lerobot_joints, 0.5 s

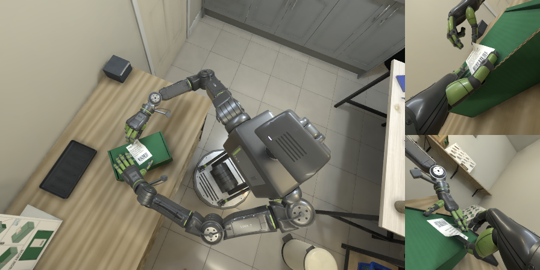R joints -29 56 28 107 128 -31 -69, 444 -393 977, 62 34 -71, 62 34 70, 31, tips 15 25 124, 24 71 125, 6 71 126, -10 40 67, -21 39 60. L joints 70 -13 -83 47 89 -34 -45, 533 -264 901, 28 -24 -93, -1 97 -25, 78, tips 114 -58 46, 29 -149 90, 3 -153 101, -18 -145 97, -40 -123 85. Torso joints 434. Base. Camera 362 -26 1885, -23 -23 -94, -86 51 9
{"right_j1.pos": -29.2, "right_j2.pos": 56.2, "right_j3.pos": 27.9, "right_j4.pos": 107.5, "right_j5.pos": 128.2, "right_j6.pos": -30.8, "right_j7.pos": -68.9, "right_grip.pos": 33, "right_thumb_x.pos": 15.1, "right_thumb_y.pos": 24.8, "right_thumb_z.pos": 123.7, "right_index_x.pos": 23.8, "right_index_y.pos": 70.9, "right_index_z.pos": 125.4, "right_middle_x.pos": 6.2, "right_middle_y.pos": 71.2, "right_middle_z.pos": 125.6, "right_ring_x.pos": -9.9, "right_ring_y.pos": 40.3, "right_ring_z.pos": 66.5, "right_little_x.pos": -21.3, "right_little_y.pos": 38.9, "right_little_z.pos": 60.1, "left_j1.pos": 70.2, "left_j2.pos": -12.9, "left_j3.pos": -82.5, "left_j4.pos": 46.8, "left_j5.pos": 88.5, "left_j6.pos": -34.1, "left_j7.pos": -45.0, "left_grip.pos": 82, "left_thumb_x.pos": 113.7, "left_thumb_y.pos": -57.6, "left_thumb_z.pos": 46.2, "left_index_x.pos": 29.4, "left_index_y.pos": -148.6, "left_index_z.pos": 90.1, "left_middle_x.pos": 2.6, "left_middle_y.pos": -153.5, "left_middle_z.pos": 101.3, "left_ring_x.pos": -18.1, "left_ring_y.pos": -144.5, "left_ring_z.pos": 97.4, "left_little_x.pos": -40.0, "left_little_y.pos": -122.6, "left_little_z.pos": 85.2, "t1.pos": 434.2, "forward.pos": 0.0, "left.pos": 0.0, "turn_left.pos": 0.0}

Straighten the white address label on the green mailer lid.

{"right_j1.pos": -37.3, "right_j2.pos": 57.7, "right_j3.pos": 29.7, "right_j4.pos": 114.1, "right_j5.pos": 124.1, "right_j6.pos": -17.8, "right_j7.pos": -63.1, "right_grip.pos": 29, "right_thumb_x.pos": 20.3, "right_thumb_y.pos": 28.1, "right_thumb_z.pos": 124.1, "right_index_x.pos": 23.8, "right_index_y.pos": 71.7, "right_index_z.pos": 126.0, "right_middle_x.pos": 6.2, "right_middle_y.pos": 71.4, "right_middle_z.pos": 125.7, "right_ring_x.pos": -9.9, "right_ring_y.pos": 40.3, "right_ring_z.pos": 66.5, "right_little_x.pos": -21.1, "right_little_y.pos": 39.0, "right_little_z.pos": 60.2, "left_j1.pos": 70.1, "left_j2.pos": -13.3, "left_j3.pos": -84.3, "left_j4.pos": 46.6, "left_j5.pos": 86.3, "left_j6.pos": -33.2, "left_j7.pos": -44.3, "left_grip.pos": 86, "left_thumb_x.pos": 113.9, "left_thumb_y.pos": -50.5, "left_thumb_z.pos": 57.3, "left_index_x.pos": 29.8, "left_index_y.pos": -150.7, "left_index_z.pos": 86.2, "left_middle_x.pos": 4.8, "left_middle_y.pos": -147.2, "left_middle_z.pos": 107.9, "left_ring_x.pos": -18.1, "left_ring_y.pos": -144.4, "left_ring_z.pos": 97.5, "left_little_x.pos": -40.1, "left_little_y.pos": -122.6, "left_little_z.pos": 85.2, "t1.pos": 434.1, "forward.pos": 0.0, "left.pos": 0.0, "turn_left.pos": 0.0}
